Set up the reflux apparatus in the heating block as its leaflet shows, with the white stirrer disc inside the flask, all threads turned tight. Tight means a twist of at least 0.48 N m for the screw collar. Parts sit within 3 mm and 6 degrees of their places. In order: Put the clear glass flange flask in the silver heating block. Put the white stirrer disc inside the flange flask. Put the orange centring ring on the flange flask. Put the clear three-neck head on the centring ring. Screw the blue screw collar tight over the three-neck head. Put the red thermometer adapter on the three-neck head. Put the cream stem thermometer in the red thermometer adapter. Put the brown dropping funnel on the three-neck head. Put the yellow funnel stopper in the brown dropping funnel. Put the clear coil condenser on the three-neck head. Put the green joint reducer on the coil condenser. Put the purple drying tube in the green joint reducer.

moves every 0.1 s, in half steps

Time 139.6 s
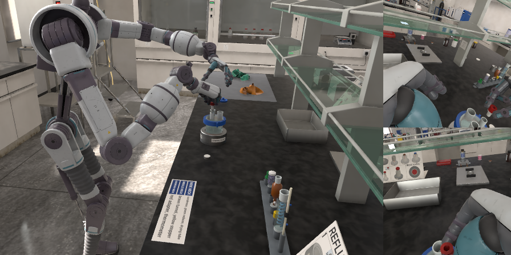C523 R531618628521578559594501466007t521536653i524572655m509555579e426643539 L536602682469565431409501541119t521514652i530370654m506370654e425547765

R497512507
hold
hold
hold
hold
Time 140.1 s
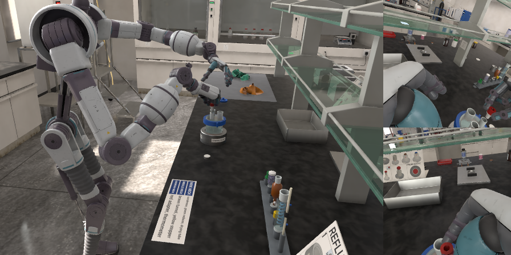C523 R530619629521578559594501466007t521536653i524572655m509555579e425643539 L536602682469565431409501541119t521514652i530370654m506370654e425547765

R502502500
R502508500
R502512500502500500500
R502514502
R502512502
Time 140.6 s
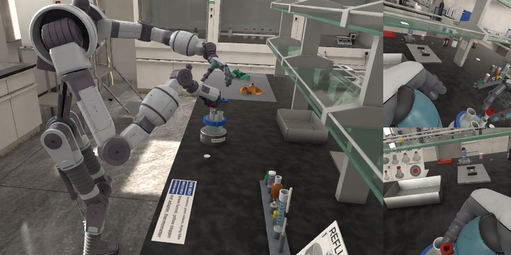C523 R531621629521577560594501466007t521536653i524572655m509555579e424644539 L536602682469565431409501541119t521514652i530370654m506370654e425547765

R500510502t503510498
R500512500
R500512500
R500512500
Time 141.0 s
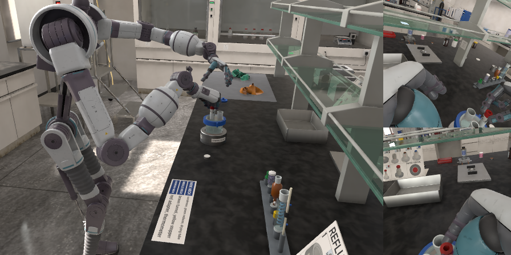C523 R531623629521577560594501466007t522536653i524572655m509555579e423644539 L536602682469565431409501541119t521514652i530370654m506370654e425547765

R500512500
R500514500
R500514500
R500512500
